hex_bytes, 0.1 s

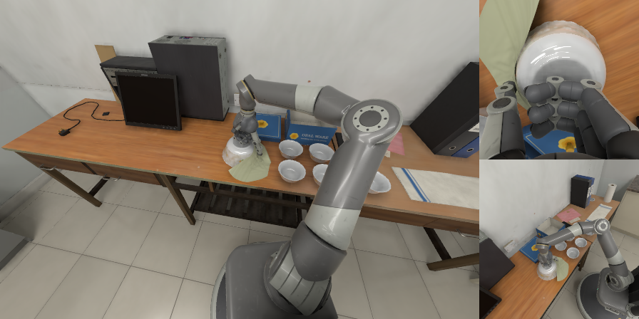R 26 547 605, -3 100 3, -78 -5 62, 43, tips 0 -93 176, 30 -27 116, 0 -27 116, -30 -26 116. Base. Head -5 48. Camera 1362, 0 74 67, 100 0 0

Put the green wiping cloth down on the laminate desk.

80982380F760808801B4180080080080080782D80080A82080080C822800800800800800
